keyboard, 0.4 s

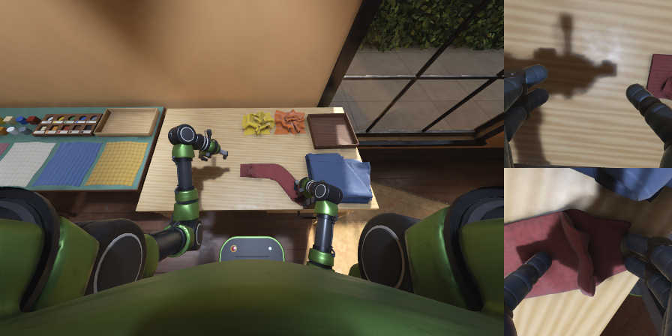R 242 806 271, -1 100 2, 44 3 -90, 67, tips 0 -42 146, 12 41 147, -12 41 147. L -178 693 426, 0 98 20, 100 0 0, 71, tips 0 44 146, 12 -44 147, -12 -44 147. Base. Head 0 62. Camera 1625, 0 88 47, 100 0 0

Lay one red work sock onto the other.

R> a1 w3 x8 thumb 0 6 -1 index 0 -6 -1 middle 0 -5 -1
